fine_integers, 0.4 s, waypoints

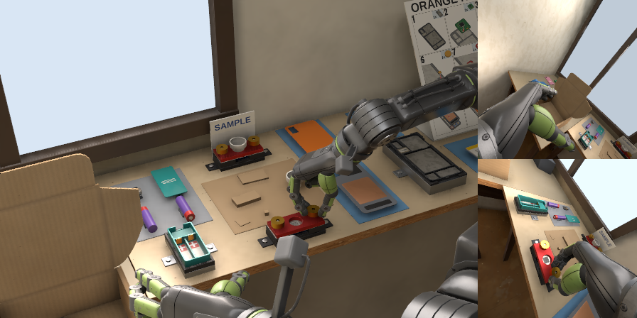R 482 -27 45, -2 0 -100, 93 36 -1, 17, tips 16 31 124, 24 61 125, 6 64 124, -10 41 57, -21 41 52. L 275 406 289, 76 -53 -38, -60 -79 -9, 96, tips 15 12 123, 21 -106 124, 4 -106 125, -13 -107 122, -28 -104 102. Base. Camera -270 795 900, 63 -54 -56, -67 -74 -4
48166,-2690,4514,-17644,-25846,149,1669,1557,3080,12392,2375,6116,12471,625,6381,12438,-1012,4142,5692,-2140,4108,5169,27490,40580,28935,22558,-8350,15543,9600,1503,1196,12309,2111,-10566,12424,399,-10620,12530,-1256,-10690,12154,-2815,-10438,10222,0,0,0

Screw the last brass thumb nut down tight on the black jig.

48321,-2905,4490,-26908,-16105,124,174,1551,4343,12001,2242,5502,12263,594,5723,12186,-994,4268,5614,-2096,4103,5158,27502,40542,28944,22563,-8363,15550,9600,1500,1195,12310,2112,-10562,12425,399,-10616,12531,-1257,-10691,12154,-2816,-10435,10223,-5,-27,-3
